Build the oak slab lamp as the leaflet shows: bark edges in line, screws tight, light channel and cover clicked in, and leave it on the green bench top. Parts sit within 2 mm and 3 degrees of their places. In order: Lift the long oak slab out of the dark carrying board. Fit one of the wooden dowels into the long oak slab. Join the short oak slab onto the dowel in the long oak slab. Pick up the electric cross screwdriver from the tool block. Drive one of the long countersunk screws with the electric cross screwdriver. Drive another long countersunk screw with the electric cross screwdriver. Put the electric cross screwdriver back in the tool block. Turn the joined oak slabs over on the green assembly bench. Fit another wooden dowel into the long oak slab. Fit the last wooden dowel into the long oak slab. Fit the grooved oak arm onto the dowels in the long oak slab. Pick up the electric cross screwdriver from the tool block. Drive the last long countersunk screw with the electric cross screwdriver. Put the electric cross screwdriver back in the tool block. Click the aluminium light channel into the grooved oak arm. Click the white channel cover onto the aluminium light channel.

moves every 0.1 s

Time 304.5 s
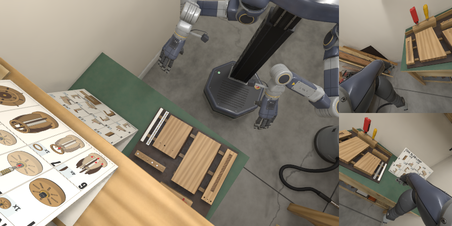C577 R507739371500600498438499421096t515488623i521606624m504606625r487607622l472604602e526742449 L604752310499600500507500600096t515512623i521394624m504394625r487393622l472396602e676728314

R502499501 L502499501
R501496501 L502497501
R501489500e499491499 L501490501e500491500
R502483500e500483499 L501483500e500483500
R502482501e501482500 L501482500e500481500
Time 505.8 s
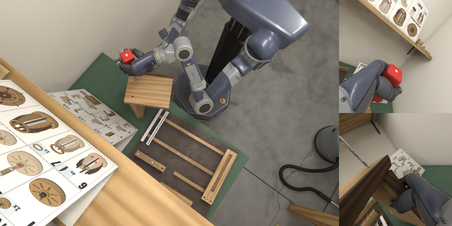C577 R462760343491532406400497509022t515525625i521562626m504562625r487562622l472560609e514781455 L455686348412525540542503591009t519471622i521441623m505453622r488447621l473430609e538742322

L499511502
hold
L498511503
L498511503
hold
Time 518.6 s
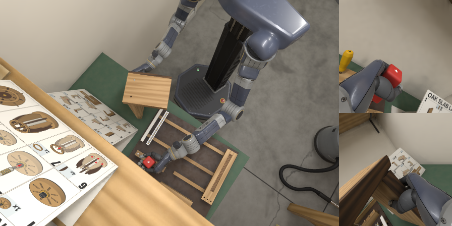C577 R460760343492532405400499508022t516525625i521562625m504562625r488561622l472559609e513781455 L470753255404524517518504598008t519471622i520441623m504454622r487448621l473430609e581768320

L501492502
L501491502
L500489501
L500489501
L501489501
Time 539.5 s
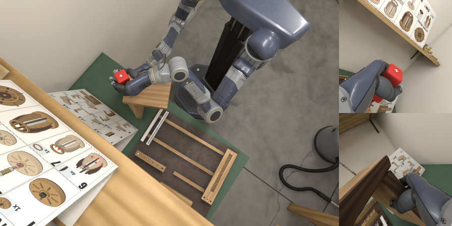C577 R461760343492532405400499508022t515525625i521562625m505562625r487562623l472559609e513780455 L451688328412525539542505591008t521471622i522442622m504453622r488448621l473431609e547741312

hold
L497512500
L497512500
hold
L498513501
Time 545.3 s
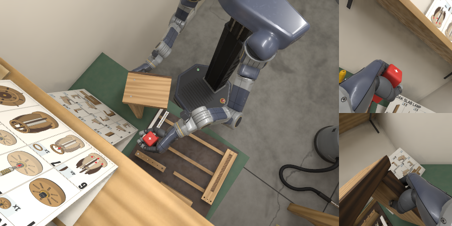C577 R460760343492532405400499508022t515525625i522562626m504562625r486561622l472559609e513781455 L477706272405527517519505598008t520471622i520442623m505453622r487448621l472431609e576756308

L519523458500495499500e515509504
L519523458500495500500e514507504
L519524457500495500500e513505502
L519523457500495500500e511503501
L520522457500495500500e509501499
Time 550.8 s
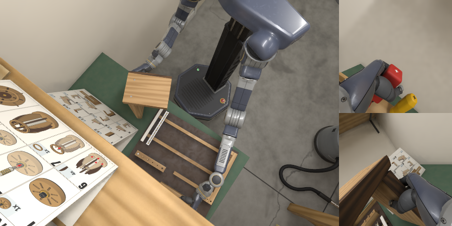C577 R461760343492532405400499508022t515525625i521562626m504562626r487561622l472560609e513781456 L507767204404525492493505600013t521475623i521440623m505452623r488448621l472431609e580757308

Lt500500499i500498499m500496500r500497500l500497500
Lt501501499i500497500m500495500r500495500l500496500
Lt499506501i500491501m500487501r500488500l501493500
Lt496518502i500478502m500474502r500475500l500485500
Lt494529502i500465501m500470503r500469501l501483499
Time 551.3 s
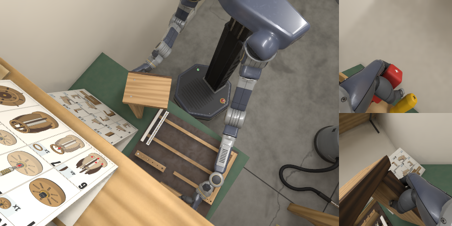C577 R460760343492532405400499508022t515525625i521562626m504562626r487561622l472560609e513781455 L507767204404526492493505600043t519486624i521424625m505432624r487428622l472418610e580757308

Lt496525501i500473501m500469502r500474501l501483497
Lt498512500i500487500m500478500r500482500l501491498
Lt499501500r500490499l500495499
Ll499497499
L501497501
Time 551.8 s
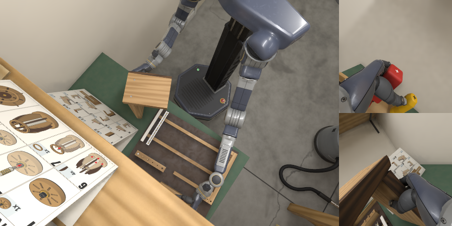C577 R460760343492532405400499508022t515525625i521562626m504562626r487561622l472560609e513781455 L507767204404526492493504600084t515503624i521404625m505404625r487404622l473405607e580757308

L503496501t500499500m499499500
L506493502
L509491502
L514486503e513502500
L522481503e519503500
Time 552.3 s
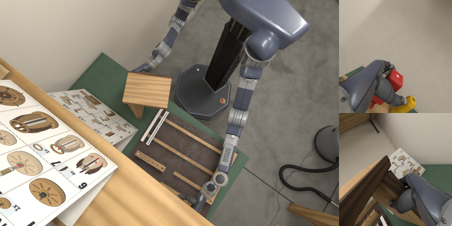C577 R460760343492532405400499508022t515525625i521562626m504562626r487561622l472560609e513781456 L512762204404526492493505600083t515502624i521404625m504404625r487404621l472403606e584758308

L530476503
L536470504
L539466504
L539462504
L535460504
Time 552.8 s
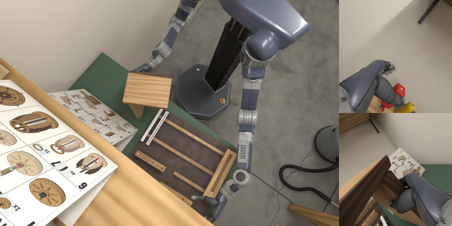C577 R461760343492532405400499508022t515525625i521562626m504562626r487561622l472560609e513781455 L531745206404526492493504600083t515502624i521404625m504404625r487404621l472403606e596759308

L530462504
L522469503
L515478502
L508487502
hold
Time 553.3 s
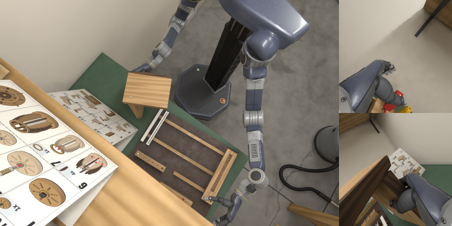C577 R461760343492532405400499508022t515525625i521562626m504562626r487561622l472560609e513781455 L540733206404526492493504600083t515502624i521404625m504404625r487404621l472403606e601755306

hold
L500499501
hold
Rt507547477i499479492m500490496l500495498
Rt507548475i499478491r501494498
L501499502
R500498501t507548475
R500495501r500494498l501495499
R500492502501499498500
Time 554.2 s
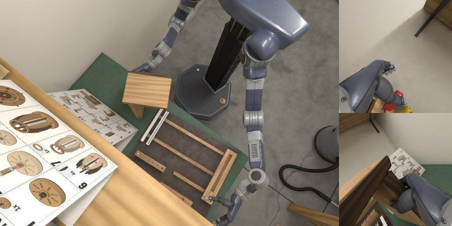C577 R460760343493532406400500508022t514525625i520562626m503562626r487562622l471560609e512781455 L540733206404526492493504600083t515502624i521404625m504404625r487404621l472403606e601755306

R499487502503496499500
R498481503505493499500
R497478505506491499500e455481506
R496478506508489499500e449475508
R495479506510487499500e449470508 L501498503
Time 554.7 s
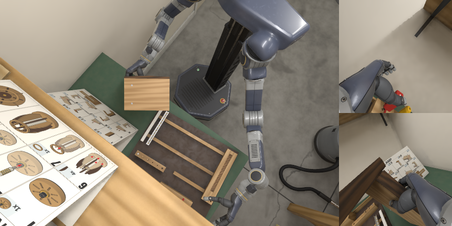C577 R459753343507546411400500492022t513525625i520562626m503562625r486561622l472559609e494773458 L540733206404526492493504600083t515502624i521404625m504404625r487404621l472403606e602756306

R496482505511486499500e453467507
R496486504511486500500e459466507
R496489503511486501500t511549475i500477490e464466506
R495490503510487501500e469467504
R495491504510487501500e474469502
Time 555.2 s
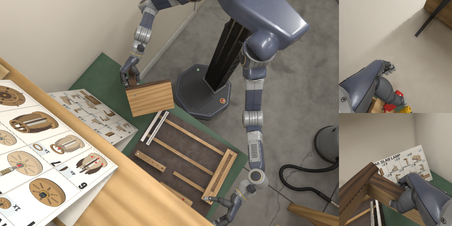C577 R457750344526565428406501466022t513525625i522562626m503562625r487561622l472559609e473755460 L540733206404526492493504600083t515502624i521404625m504404625r487404621l472403606e601756306

R495493504510487502500e478470500 Le503498499
R496494503510486503500e481471498
R496495502510486503500i498478491r501495499l499496499e483473496
R496496502510487504500e486476493
R496498502510487505500e488478492
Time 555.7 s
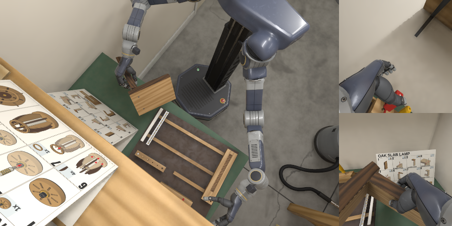C577 R455750345535580451417502444022t514525625i521562626m503562625r487561622l472558609e463741459 L540733206404526492493504600083t515502624i521404625m504404625r487404621l472403606e603755306

R496499501510487505500e489480491
R496500501509487505500t510548475i499476490l499498499e491482490
R496500501509487506500e492483489
R497502501509487506500e493484488
R497504501509487507500
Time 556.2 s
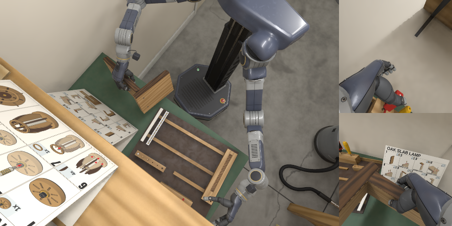C577 R453754345533591475433504425022t516525625i524562626m504562626r487561623l471558608e459732454 L540733206404526492493504600083t515502624i521404625m504404625r487404621l472403606e603755306

R497505501509487508500i496477490r500494498l500496499
R497506501509487509500
R498509500509489509500
R499511500509491510500e497489488
R500514499510493512500e498491487
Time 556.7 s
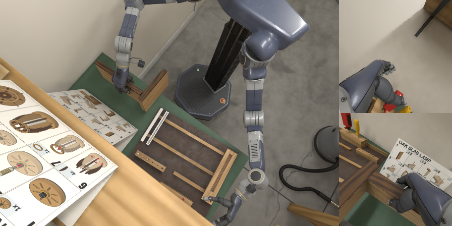C577 R451761345517598496450505414022t519525625i526562626m504561625r487560622l472557608e457727448 L540733206404526492493504600083t515502624i521404625m504404625r487404621l472403606e603755306

R501517499510496513500t505549475m501490496l501498500e499493485
R502519498510498514500i493476489e499493484
R502521498510499515500e500494480
R501523497510500515500e501496479
R502524498510500514500t503546475i503472488m501487494r501494498l500501500e502497479
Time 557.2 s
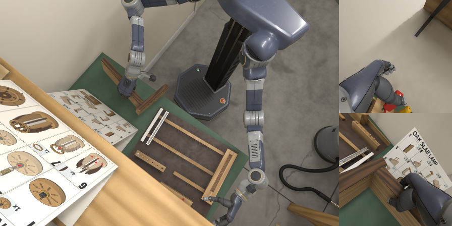C577 R450776343489599513451506413019t523529624i515565626m504562626r487556621l473555608e457726440 L540733206404526492493504600083t515502624i521404625m504404625r487404621l472403606e603755306

R502522498508500511500t499544476i504470487r501497499e503500480
R502519499506500509500t494542477m501489495r501496498e504503483
R502516500504500506500e504505487
R502511501t489541478i499467486r501496499l501499500e503505492
R501505502501500500500e501502496
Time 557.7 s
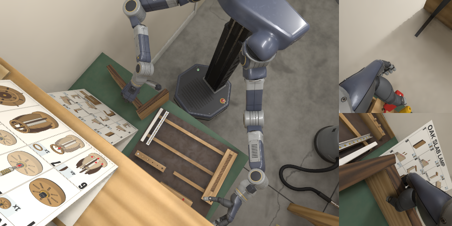C577 R450787343477595521450507414019t526530624i522567627m504561626r488555621l473557609e459728433 L540733206404526492493504600083t515502624i521404625m504404625r487404621l472403606e603755306

R501502502t489542477i498468486r501495498e501501496
R502500502e501500497
Rt488541478r501494497e500499499
hold
Rt488541478i501467486
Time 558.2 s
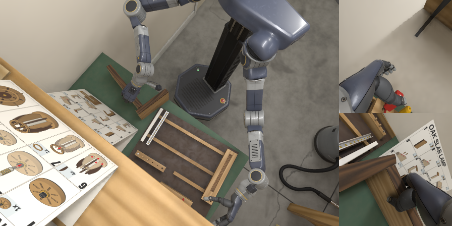C577 R450787342478595521450507414019t524531624i519567627m504562626r488556621l473556609e459728432 L540733206404526492493504600083t515502624i521404625m504404625r487404621l472403606e603755306

R500499503
R500502503500500501500t493523492i501482495m501494498r500497499
R500501502500500500500t501500500i501500500m500499500r500499500
R500501503499500498500t500499500i500502500m500502500r500502500l500502500
R497501506498501497500t500498500i499503500m500503500r500503500l500503500
R493501511496503496500t499497499i499503499m500504499r500504500l500505500
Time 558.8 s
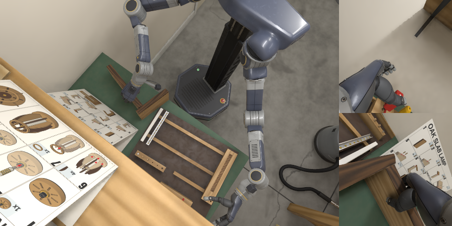C577 R450787343480596520449507414024t525528624i519570627m504564626r488558621l473558608e459729434 L540733206404526492493504600083t515502624i521404625m504404625r487404621l472403606e602755306

R488499517493505494500t496493500i500506499m500507500r500511500l500509501
R484499521491506492500t492485500i501511499m500514500r500519500l499515501e499507532
R481499525489507490500t493484500i502512499m500516499r500517501l497522501e501509537
R480499528488508489500t494489500m500512499r500514500l500517500e504512540
R479500529488509488500r500508500l500512499e507514539
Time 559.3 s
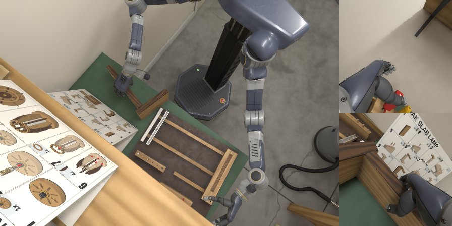C577 R441788354497600504440501420056t517512624i520583625m504581625r488579622l472581610e459734452 L540733206404526493493504600083t515502624i521404625m504404625r487404621l472403606e602755306

R479500528488508488500i501500500e510514535
R479499527488508489500e512513533
R479500528488508489500e513513530
R479501528488509489500e514513526
R480501527489508489500
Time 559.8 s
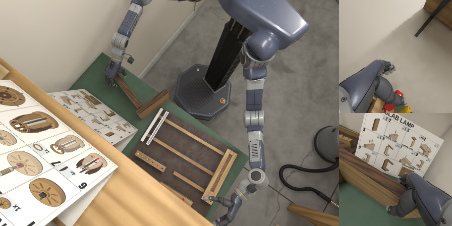C577 R430788367517597481428499431058t516510624i521583625m504583625r488583622l472586609e466741470 L540733206404526492493504600083t515502624i521404625m504404625r487404621l472403606e602755306

R483500524490507491500t499501500
R487500519492505493500
R491500512495503495500
R496500507497502497500
hold
